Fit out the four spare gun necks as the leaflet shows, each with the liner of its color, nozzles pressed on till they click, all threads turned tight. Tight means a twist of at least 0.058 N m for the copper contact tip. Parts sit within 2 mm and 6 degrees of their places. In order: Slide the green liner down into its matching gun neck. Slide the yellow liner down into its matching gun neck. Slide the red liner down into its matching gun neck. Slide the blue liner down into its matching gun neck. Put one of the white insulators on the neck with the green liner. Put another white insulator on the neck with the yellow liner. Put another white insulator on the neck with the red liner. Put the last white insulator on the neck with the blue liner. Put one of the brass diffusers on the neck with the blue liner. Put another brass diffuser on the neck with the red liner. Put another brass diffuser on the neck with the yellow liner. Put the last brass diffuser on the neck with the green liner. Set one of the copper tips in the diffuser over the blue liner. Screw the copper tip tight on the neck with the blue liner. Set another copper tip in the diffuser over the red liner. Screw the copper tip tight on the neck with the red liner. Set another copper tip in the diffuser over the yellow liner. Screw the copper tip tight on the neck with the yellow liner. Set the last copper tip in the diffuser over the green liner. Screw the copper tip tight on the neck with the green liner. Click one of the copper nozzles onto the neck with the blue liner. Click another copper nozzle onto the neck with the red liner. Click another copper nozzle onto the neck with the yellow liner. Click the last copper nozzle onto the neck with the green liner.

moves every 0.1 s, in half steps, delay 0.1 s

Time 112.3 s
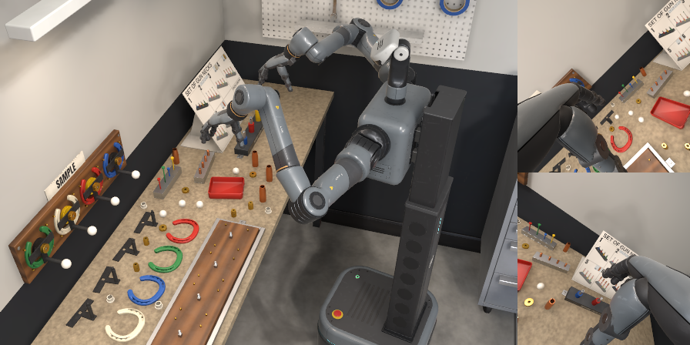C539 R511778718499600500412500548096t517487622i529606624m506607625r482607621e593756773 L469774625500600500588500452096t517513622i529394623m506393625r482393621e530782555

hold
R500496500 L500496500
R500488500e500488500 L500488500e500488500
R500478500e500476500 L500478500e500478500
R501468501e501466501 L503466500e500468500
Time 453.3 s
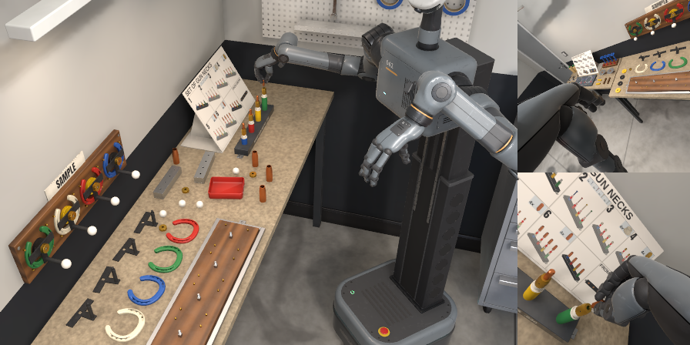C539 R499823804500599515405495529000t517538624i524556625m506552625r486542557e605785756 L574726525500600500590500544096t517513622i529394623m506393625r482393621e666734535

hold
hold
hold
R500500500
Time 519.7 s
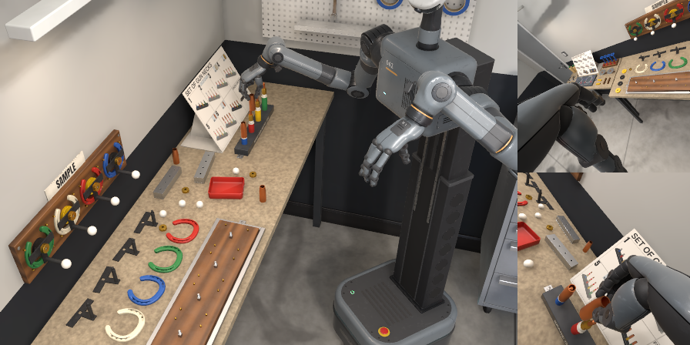C539 R486811755499600499401499490014t516530623i525561624m506560625r486542557e592795743 L574726525500600500590500544096t517513622i529394623m506393625r482393621e666734535

R494516527500516500500
R498526509501508501500
R500520500
hold
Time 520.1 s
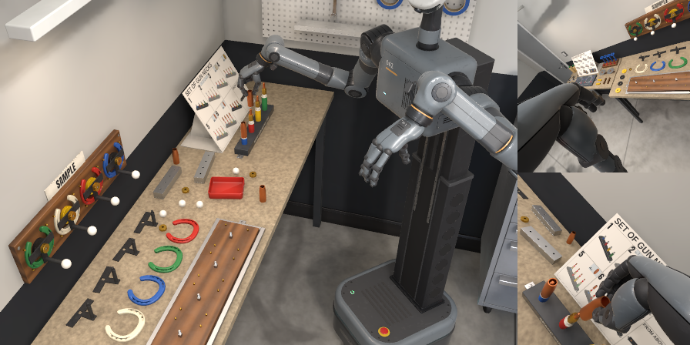C539 R485813762499600499400499503014t516530623i525561624m506560625r486542557e591795743 L574726525500600500590500544096t517513622i529394623m506393625r482393621e666734535

hold
hold
R501504496501502501500
R501508493500502503500
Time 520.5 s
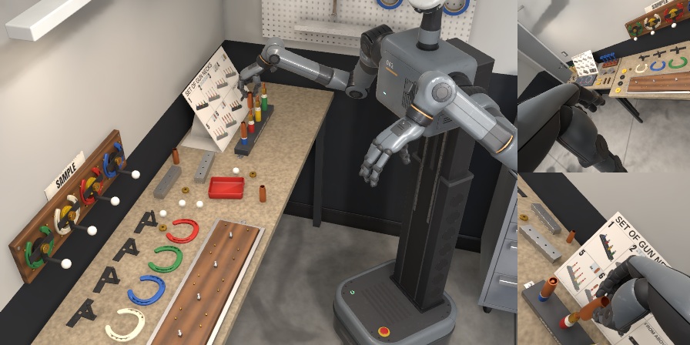C539 R485814762498600499400498503014t516530623i525561624m506560625r486542557e591795742 L574726525500600500590500544096t517513622i529394623m506393625r482393621e666734535

R501514496500500503500
R500516497
R501520499
R500520500t504519494r500501500
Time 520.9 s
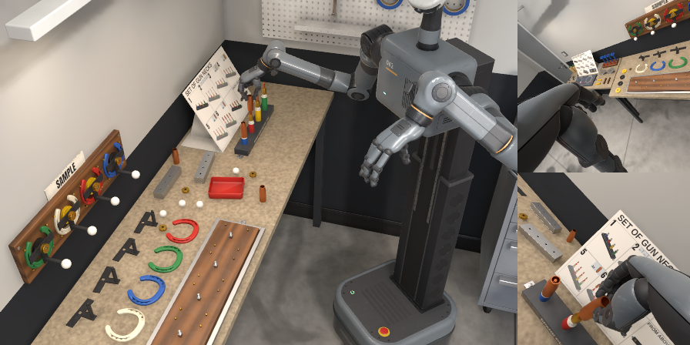C539 R485818761497600499400497503014t516530623i525561624m506560625r486542557e593796741 L574726525500600500590500544096t517513622i529394623m506393625r482393621e666734535

R500520500
R500518500
R500514500
R500512500
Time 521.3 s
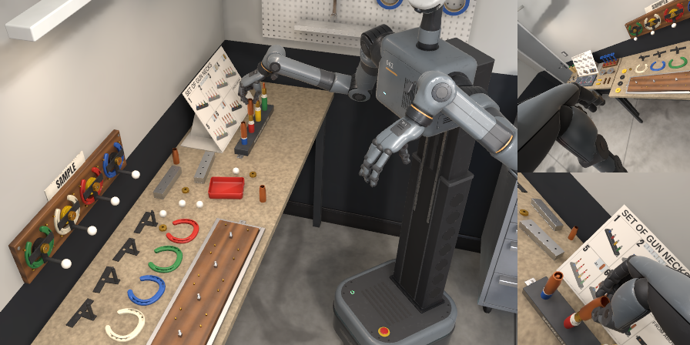C539 R485822761497600499400497503014t517530623i525561624m506560625r486543557e594797740 L574726525500600500590500544096t517513622i529394623m506393625r482393621e666734535

R500512500
R500514500
R500516500
R500518500
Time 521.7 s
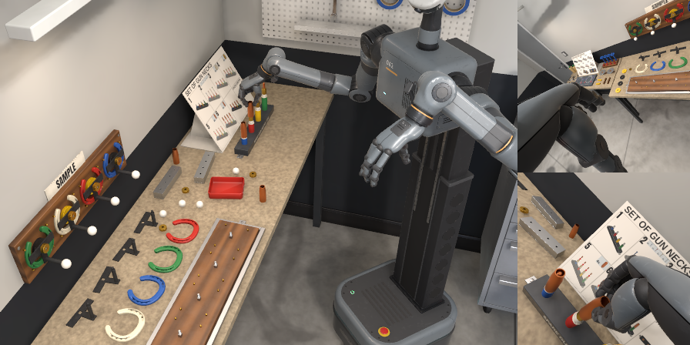C539 R485825761497600499400497503014t517530623i525561624m506560625r486543557e594797739 L574726525500600500590500544096t517513622i529394623m506393625r482393621e666734535

R501518499
R501518499t501520493m500490495
R500514500
R500510500
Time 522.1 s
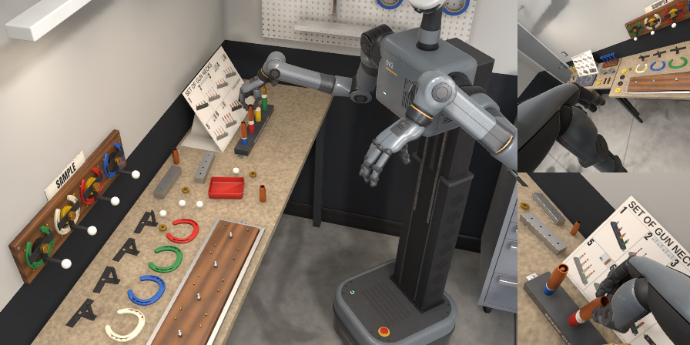C539 R485829761497600499400497503014t517530623i525561624m506560625r486543557e595798738 L574726525500600500590500544096t517513622i529394623m506393625r482393621e666734535

R500508500
R500508500
hold
hold
